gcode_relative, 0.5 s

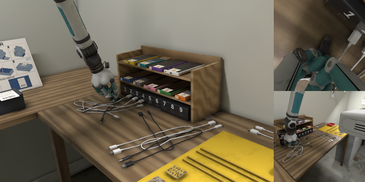R 607 272 23, 35 0 -94, -12 -99 -5, 5, tips 0 -6 145, -21 7 91, 6 10 148, 13 2 116, 11 -9 115. Base. Camera 159 -779 459, 45 82 -34, 86 -50 -7

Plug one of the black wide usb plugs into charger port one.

G91 G1 X8.3 Y4.3 Z-0.8 A3.6 B-6.8 C-2.3 S0.0
